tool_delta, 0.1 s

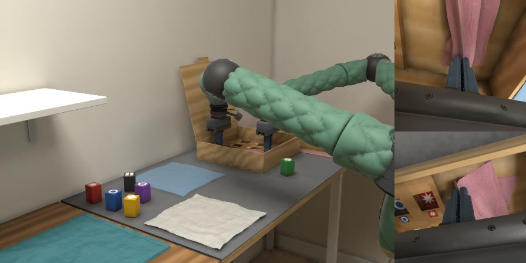R 269 519 1700, 0 100 0, -61 0 -79, 2. L 81 521 1769, 0 100 0, -61 0 -80, 2. Base. Camera 564, 0 25 97, 100 1 0

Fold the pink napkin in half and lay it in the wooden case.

R500486511500500500503 L500486510500500500498 B500500500
